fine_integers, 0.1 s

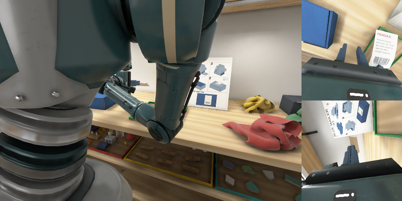R 504 -1 160, 92 -35 -17, -17 1 -98, 0. L 546 97 151, 9 0 -100, -1 -100 0, 30. Base. Camera -189 -232 321, 92 21 -34, 22 -98 -3
50421,-63,16036,-11586,16010,-14011,0,54618,9686,15102,-31375,84,-1346,3022,0,0,0

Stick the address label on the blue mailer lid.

50414,-56,16044,-11588,16008,-14011,0,54617,9687,15113,-31375,83,-1348,3023,-1,191,-8
